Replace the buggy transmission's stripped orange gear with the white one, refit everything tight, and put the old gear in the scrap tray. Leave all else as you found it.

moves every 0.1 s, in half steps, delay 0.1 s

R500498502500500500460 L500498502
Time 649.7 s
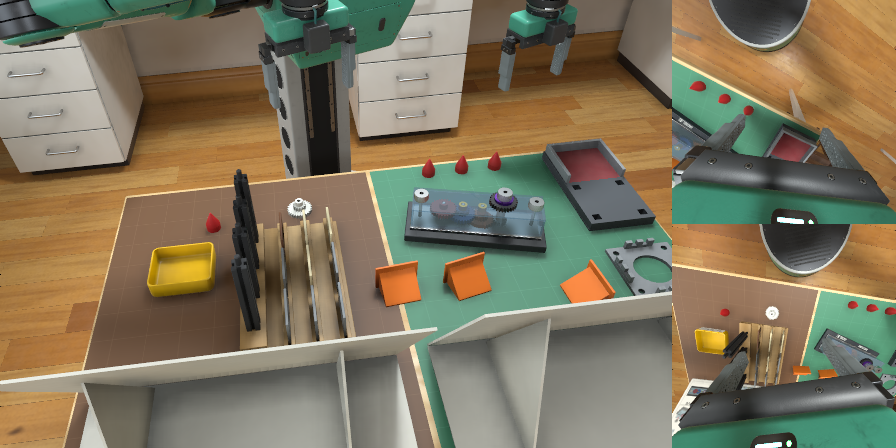C544 R488612435500600500590500543110e395571432 L586637481500600500590500543110e650594548

R502492502500520500460
R506482500500552500460
R520478496500580500460e522474498
R540480492500600500476e538464494
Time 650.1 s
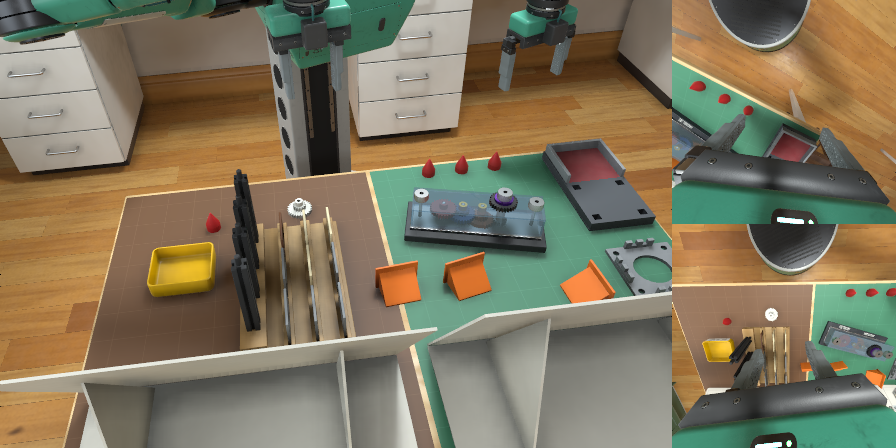C544 R489610435500600500598500520051e396570432 L586636481500600500590500543110e650594548

R558496488500610500500e556464488
R570516486500612500500e568472482
R578532484498612500500e576478480
R584538482498612500500e582480482
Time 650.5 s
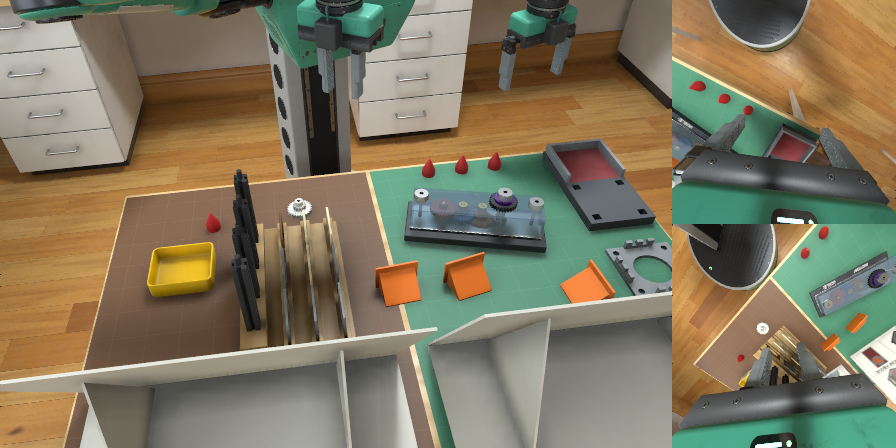C544 R501611432500600500584500445037e407563430 L586636481500600500590500543110e650594548

R586540482498614498500
R586540482498614498500 L498498502
R586542482498612498500e590490490
R586542480500612498500e592490494
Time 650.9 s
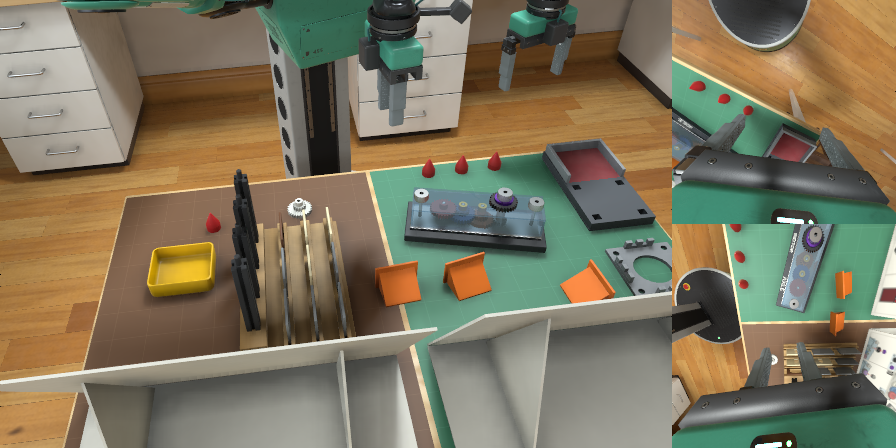C544 R519619428500600500518500402037e424559426 L586637481500600500590500543110e650594548

R586540480500614498500e594492498
R586540480498614500500
R586542482498612500500
R586542482498612498500
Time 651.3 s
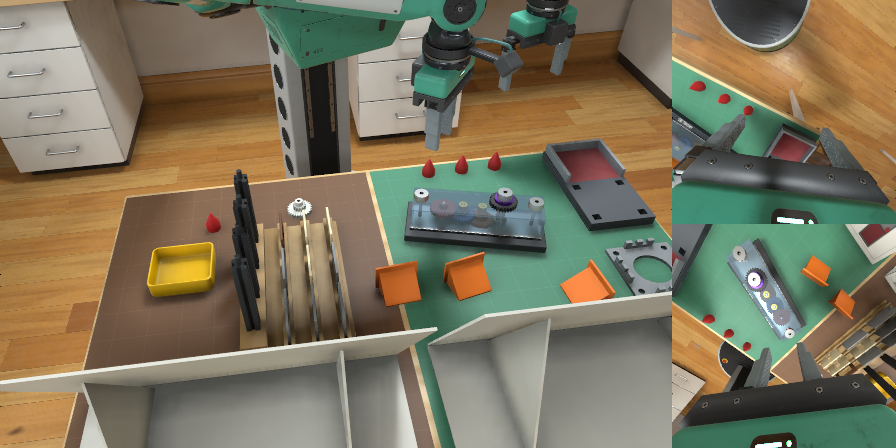C544 R538628424499600500441500420037e443557426 L586637481500600500590500543110e650594548

R584540482498614498500
R580538482498612498500e594508516
R572534484498612498500e586506520
R560530486498614498500
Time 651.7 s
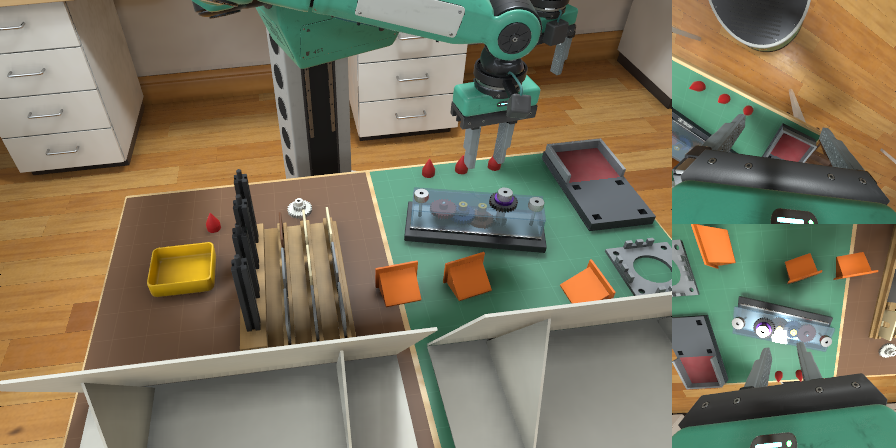C544 R555636420500600500401500488037e463558428 L586636481500600500590500543110e650594548

R542526490498604498500
R524524494500592498500
R510518498500564500500
R502508500500528500500
